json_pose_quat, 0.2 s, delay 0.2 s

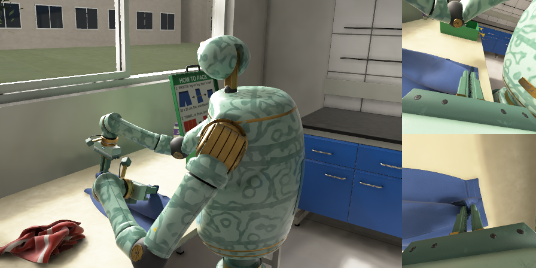R 595 -293 96, 19 0 -98, 87 -45 17, 10. L 323 -54 141, -41 -84 -34, -90 44 0, 5. Base. Camera -28 1138 684, 15 -95 -27, -99 -16 3
{"right": {"position": [0.595, -0.293, 0.096], "rotation": [0.050, 0.849, 0.520, 0.083], "gripper": 0.010}, "left": {"position": [0.323, -0.054, 0.141], "rotation": [0.486, 0.433, -0.696, 0.304], "gripper": 0.005}, "base": [0.000, 0.000, 0.000]}

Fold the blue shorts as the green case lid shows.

{"right": {"position": [0.581, -0.321, 0.096], "rotation": [0.050, 0.849, 0.520, 0.082], "gripper": 0.005}, "left": {"position": [0.310, -0.082, 0.141], "gripper": 0.006}, "base": [0.013, 0.027, 0.000]}
